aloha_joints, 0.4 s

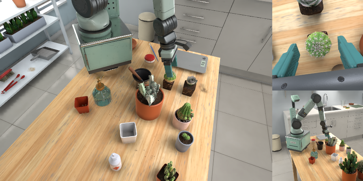R joints -37 36 8 133 32 -8 146, 295 251 129, 21 20 -96, 69 -72 0, 75. Camera 783 -153 664, -60 27 -75, 39 92 1
[-0.642, 0.634, 0.134, 2.326, 0.561, -0.133, 2.551, 0.80]

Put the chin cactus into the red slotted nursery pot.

[-0.600, 0.721, 0.186, 2.314, 0.542, -0.213, 2.554, 0.73]
